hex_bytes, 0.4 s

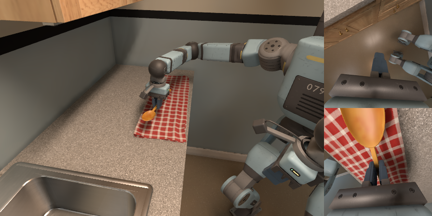R -14 468 731, -1 100 0, -93 -1 37, 10. L 266 371 279, -24 94 25, 72 0 70, 0. Camera 1456, 1 56 83, 100 -2 0

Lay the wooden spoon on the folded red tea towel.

34979497A7FD81352EFF5800800800800800800FFF
